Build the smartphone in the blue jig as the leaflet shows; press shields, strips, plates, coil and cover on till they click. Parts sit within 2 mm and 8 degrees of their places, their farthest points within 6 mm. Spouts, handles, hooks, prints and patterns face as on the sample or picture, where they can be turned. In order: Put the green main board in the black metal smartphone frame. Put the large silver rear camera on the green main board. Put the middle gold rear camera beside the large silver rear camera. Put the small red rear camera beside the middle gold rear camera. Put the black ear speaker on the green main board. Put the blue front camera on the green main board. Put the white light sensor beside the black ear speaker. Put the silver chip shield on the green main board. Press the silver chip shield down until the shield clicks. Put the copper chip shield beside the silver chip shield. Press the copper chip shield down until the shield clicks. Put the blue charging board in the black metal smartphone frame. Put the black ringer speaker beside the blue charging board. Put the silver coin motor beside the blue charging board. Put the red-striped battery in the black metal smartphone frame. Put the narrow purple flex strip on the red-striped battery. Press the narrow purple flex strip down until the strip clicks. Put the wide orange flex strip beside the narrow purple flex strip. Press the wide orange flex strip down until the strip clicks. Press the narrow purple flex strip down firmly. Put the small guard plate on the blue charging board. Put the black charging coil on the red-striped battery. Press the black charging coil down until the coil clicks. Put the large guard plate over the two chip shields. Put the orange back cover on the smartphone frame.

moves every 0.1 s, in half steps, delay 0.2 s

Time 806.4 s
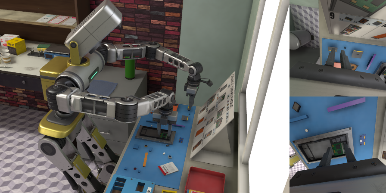C532 R528742557500600500597500476038e485670501 L568737614500600500467500406017e513678661

R500494500
hold
hold
hold
R499502497500500500462
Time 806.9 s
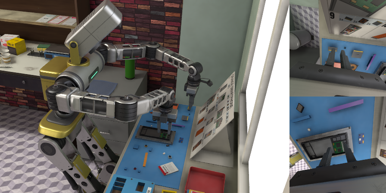C532 R528740557500600500597500476038e485669501 L568737614500600500467500406017e513678661

R500504493
R500506488
R500508491
R500512496
R499516497
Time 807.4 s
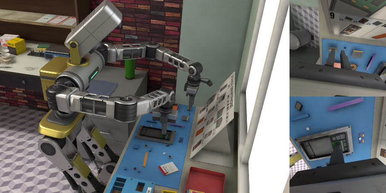C532 R528741556500600500597500476000e485669500 L568737614500600500467500406017e513678661

R501512498
R501508498
R502504501
R503502499
